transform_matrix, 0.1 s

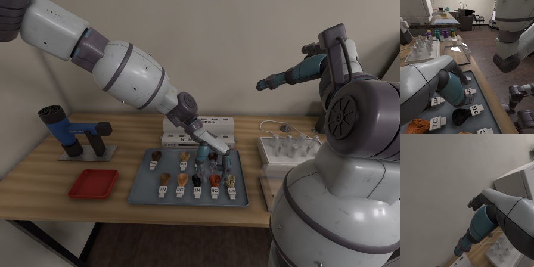R 672 25 402, 62 68 -39, 79 -52 33, 119, tips 21 -14 152, 30 130 154, 6 130 155. L 567 147 60, -51 -17 -84, -36 93 3, 19, tips 21 -31 154, 22 -86 155, 9 -54 93. Camera 226 35 541, 71 32 -63, 42 -91 0
right matrix: -0.019 0.786 0.617 0.672 0.511 -0.523 0.682 0.025 0.859 0.328 -0.392 0.402; gripper: 0.119; thumb: 0.021 -0.014 0.152; index: 0.030 0.130 0.154; middle: 0.006 0.130 0.155
left matrix: -0.781 -0.361 -0.509 0.567 -0.319 0.932 -0.172 0.147 0.537 0.028 -0.843 0.060; gripper: 0.019; thumb: 0.021 -0.031 0.154; index: 0.022 -0.086 0.155; middle: 0.009 -0.054 0.093

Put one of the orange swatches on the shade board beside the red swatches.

right matrix: -0.019 0.787 0.617 0.673 0.511 -0.523 0.682 0.024 0.859 0.328 -0.392 0.402
left matrix: -0.782 -0.361 -0.508 0.567 -0.319 0.932 -0.173 0.140 0.536 0.027 -0.844 0.051; middle: 0.009 -0.054 0.092
